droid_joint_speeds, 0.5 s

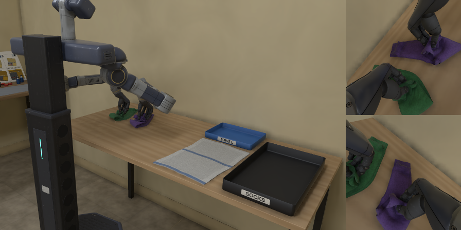R joints 31 58 -84 88 42 -78 63, 508 -73 34, -26 13 -96, 96 -8 -27, 5, tips 16 28 124, 21 47 124, 4 48 125, -13 51 122, -29 52 110. L joints 32 59 -79 79 59 -72 11, 520 86 34, -29 6 -96, -79 55 27, 2, tips 14 -39 125, 21 -55 126, 4 -57 125, -13 -52 122, -29 -53 110. Torso joints 571. Base. Camera -1000 -1082 661, 84 44 -32, 47 -88 3

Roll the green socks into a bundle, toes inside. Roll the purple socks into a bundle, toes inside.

[0.00, 0.00, 0.00, -0.01, 0.01, 0.00, 0.00, 0.56, 0.000, -0.033, 0.003, -0.001, 0.044, 0.001, 0.000, 0.035, -0.001, 0.002, 0.031, -0.004, 0.004, 0.036, -0.002, 0.00, 0.00, 0.00, 0.00, 0.00, 0.00, 0.00, 0.55, -0.001, 0.046, 0.004, 0.001, -0.038, 0.002, 0.002, -0.028, 0.000, 0.002, -0.032, -0.003, 0.003, -0.032, -0.003, 0.000, 0.000, 0.000, 0.000]
